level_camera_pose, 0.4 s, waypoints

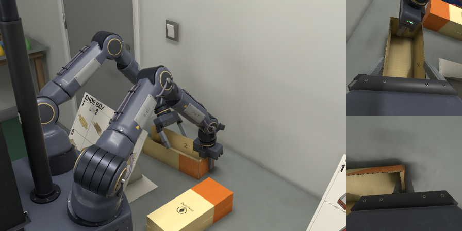R 153 918 1218, 11 98 14, 79 0 -62, 6. L 23 856 1301, 43 76 -49, -63 -13 -76, 110. Base. Camera 947, 0 49 87, 100 -1 0
R538730555511598514579500438006 L506714575543576451437487424110 B500500500

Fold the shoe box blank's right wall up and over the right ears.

R539735554511598514578500438021 L506715575544576452436489424110
